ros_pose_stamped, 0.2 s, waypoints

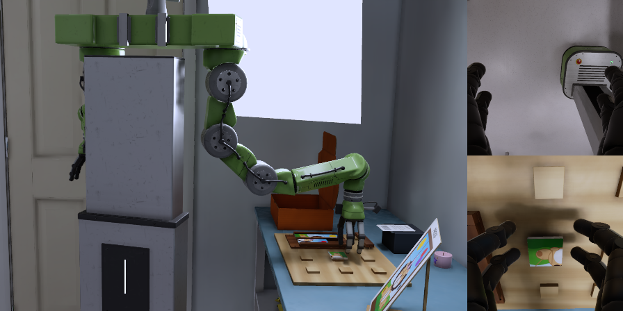R 242 -581 58, 0 0 -100, -96 -27 0, 63, tips 18 -39 147, 18 40 147, -18 39 147, -18 -39 147. L 355 393 187, 0 0 -100, 0 -100 0, 126, tips 18 74 147, 18 -74 147, -18 -74 147, -18 74 147. Base. Camera -1335 -558 560, 96 22 -14, 23 -97 3
right_pose: {position: {x: 0.2419, y: -0.5808, z: 0.0585}, orientation: {x: -0.798, y: 0.602, z: 0.001, w: 0.001}}
right_gripper: {position: 0.0628}
right_thumb: {thumb_x: 0.0184, thumb_y: -0.0393, thumb_z: 0.1467}
right_index: {index_x: 0.0184, index_y: 0.0396, index_z: 0.1470}
right_middle: {middle_x: -0.0184, middle_y: 0.0391, middle_z: 0.1469}
right_ring: {ring_x: -0.0184, ring_y: -0.0392, ring_z: 0.1472}
left_pose: {position: {x: 0.3547, y: 0.3928, z: 0.1875}, orientation: {x: -1.000, y: 0.000, z: 0.000, w: 0.001}}
left_gripper: {position: 0.1261}
left_thumb: {thumb_x: 0.0184, thumb_y: 0.0740, thumb_z: 0.1466}
left_index: {index_x: 0.0184, index_y: -0.0741, index_z: 0.1465}
left_middle: {middle_x: -0.0184, middle_y: -0.0741, middle_z: 0.1465}
left_ring: {ring_x: -0.0184, ring_y: 0.0741, ring_z: 0.1465}
base: {forward: 0.0000, left: 0.0000, turn_left: 0.000}

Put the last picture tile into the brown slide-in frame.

right_pose: {position: {x: 0.2414, y: -0.5809, z: 0.0558}, orientation: {x: -0.798, y: 0.603, z: 0.001, w: 0.001}}
right_gripper: {position: 0.0625}
right_thumb: {thumb_x: 0.0184, thumb_y: -0.0388, thumb_z: 0.1467}
right_index: {index_x: 0.0184, index_y: 0.0393, index_z: 0.1469}
right_middle: {middle_x: -0.0184, middle_y: 0.0392, middle_z: 0.1468}
right_ring: {ring_x: -0.0184, ring_y: -0.0397, ring_z: 0.1468}
left_pose: {position: {x: 0.3548, y: 0.3928, z: 0.1875}, orientation: {x: -1.000, y: 0.000, z: 0.000, w: 0.001}}
base: {forward: 0.0001, left: -0.0001, turn_left: 0.000}
